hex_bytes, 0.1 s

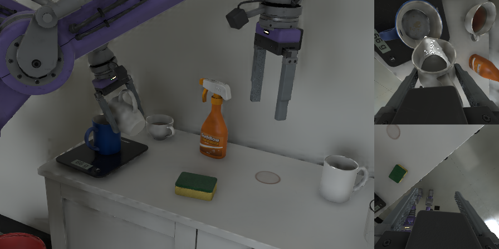R 156 259 694, 0 100 0, 33 0 -94, 80. L -136 442 1016, 34 93 9, 67 -31 67, 75. Camera 577, 2 40 91, 100 -5 0

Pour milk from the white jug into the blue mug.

8007FF8008008008000007F57F482982E8C0836311
